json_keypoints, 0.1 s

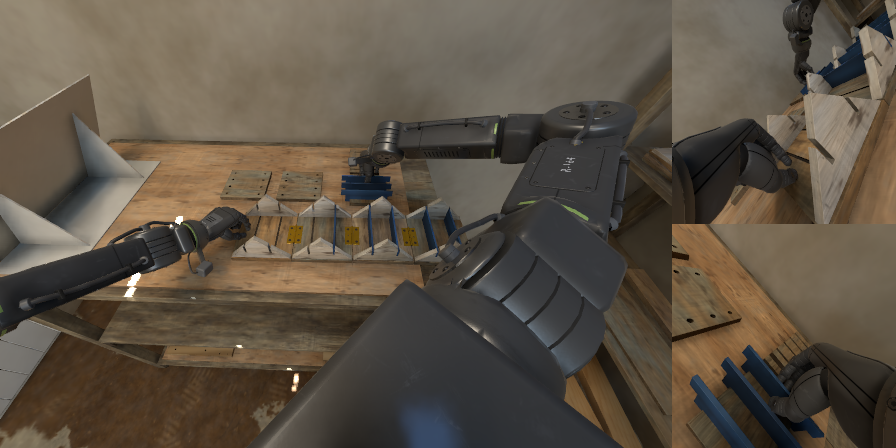R 451 -511 47, 0 1 -100, 82 -57 0, 14, tips 13 26 104, 18 52 105, 3 52 105, -11 53 102, -23 55 91. L 534 -163 37, 10 -41 -91, -22 88 -42, 0, tips 13 -30 104, 13 -49 105, 5 -37 62, -8 -34 56, -18 -33 50. Base. Head -44 50. Camera 106 -56 527, 46 -44 -77, -70 -72 0
{"right": {"points": [451.4, -511.4, 166.7, 437.4, -500.8, 46.7, 465.4, -520.4, 46.6], "thumb": [12.7, 25.6, 104.3], "index": [17.7, 52.3, 104.9], "middle": [3.4, 52.5, 105.3], "ring": [-10.6, 53.3, 101.7], "little": [-23.5, 54.8, 91.3]}, "left": {"points": [521.9, -113.3, 145.7, 532.1, -153.9, 32.8, 536.5, -171.5, 41.3], "thumb": [12.8, -30.3, 104.4], "index": [13.3, -48.7, 105.1], "middle": [5.4, -36.6, 62.4], "ring": [-8.2, -33.6, 55.6], "little": [-18.1, -32.6, 50.1]}, "base": [0.0, 0.0, 0.000], "head": [-0.773, 0.880]}

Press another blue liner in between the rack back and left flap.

{"right": {"points": [451.6, -511.6, 165.7, 438.5, -501.7, 45.7, 464.6, -520.0, 45.6], "thumb": [12.7, 27.6, 104.2], "index": [17.7, 52.0, 105.0], "middle": [3.4, 49.5, 105.3], "ring": [-10.6, 51.4, 101.7], "little": [-23.5, 52.8, 91.3]}, "left": {"points": [522.6, -113.5, 141.4, 531.6, -148.6, 26.0, 538.5, -176.3, 39.2], "thumb": [9.8, -18.7, 106.4], "index": [13.0, -48.7, 105.4], "middle": [4.9, -36.5, 62.3], "ring": [-8.3, -33.7, 55.9], "little": [-17.9, -32.6, 50.1]}, "base": [0.0, -0.1, 0.000]}
